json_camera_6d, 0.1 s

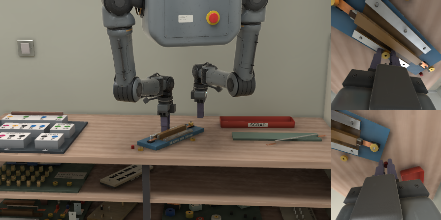R 167 22 2298, 1 96 26, 18 -26 95, 13. L 0 83 2212, 1 96 27, -26 26 -93, 27. Base. Camera 713, -1 -96 -27
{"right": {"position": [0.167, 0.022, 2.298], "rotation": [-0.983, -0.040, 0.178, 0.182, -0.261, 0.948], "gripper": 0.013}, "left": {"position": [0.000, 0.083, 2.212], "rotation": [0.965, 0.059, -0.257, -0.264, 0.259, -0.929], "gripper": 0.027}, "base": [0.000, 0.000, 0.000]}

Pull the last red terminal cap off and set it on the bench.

{"right": {"position": [0.190, 0.057, 2.316], "rotation": [-0.983, -0.038, 0.178, 0.182, -0.265, 0.947], "gripper": 0.000}, "left": {"position": [0.001, 0.082, 2.212], "rotation": [0.994, 0.018, -0.106, -0.107, 0.270, -0.957], "gripper": 0.027}, "base": [0.000, 0.000, 0.000]}
